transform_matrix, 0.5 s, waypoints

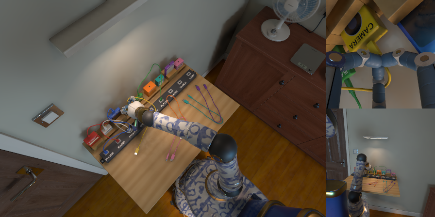R 691 51 99, 75 -2 -66, 64 26 72, 0, tips 0 -6 132, 6 4 134, -10 1 135. Base. Camera 271 229 1052, 26 -29 -92, -73 -68 0
matrix: -0.159 0.642 0.750 0.691 0.965 0.263 -0.020 0.051 -0.210 0.720 -0.662 0.099; gripper: 0.000; thumb: 0.000 -0.006 0.132; index: 0.006 0.004 0.134; middle: -0.010 0.001 0.135
base: 0.000 0.000 0.000

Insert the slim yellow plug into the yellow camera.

matrix: -0.159 0.647 0.745 0.691 0.965 0.260 -0.020 0.052 -0.207 0.716 -0.666 0.101; gripper: 0.023; thumb: 0.000 0.012 0.116; index: -0.021 -0.012 0.103; middle: 0.020 -0.011 0.103
base: 0.000 -0.001 0.000
